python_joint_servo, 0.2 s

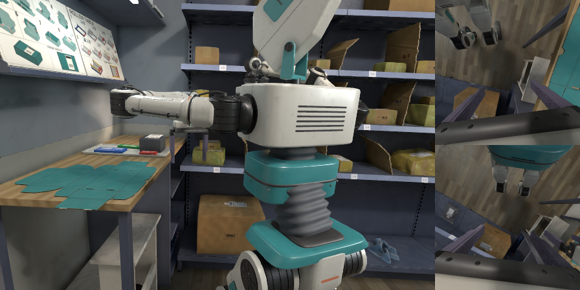R joints 116 17 -87 98 -63 97 -97, 372 -20 204, 0 0 -100, 0 100 0, 128. L joints 95 57 -89 116 -86 93 -121, 405 244 57, 0 0 -100, 0 100 0, 128. Torso joints 310. Base. Camera -560 493 339, 91 -36 -21, -36 -93 4
right.servo_j([2.031, 0.299, -1.517, 1.714, -1.104, 1.687, -1.686])
right.gripper.move(0.128)
left.servo_j([1.650, 0.999, -1.561, 2.031, -1.499, 1.618, -2.106])
left.gripper.move(0.128)
torso.move(0.310)
base.move(0.000, 0.000, 0.000)

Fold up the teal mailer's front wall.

right.servo_j([2.031, 0.299, -1.517, 1.716, -1.105, 1.686, -1.684])
left.servo_j([1.650, 0.998, -1.562, 2.029, -1.499, 1.619, -2.106])
base.move(0.016, 0.001, 0.131)
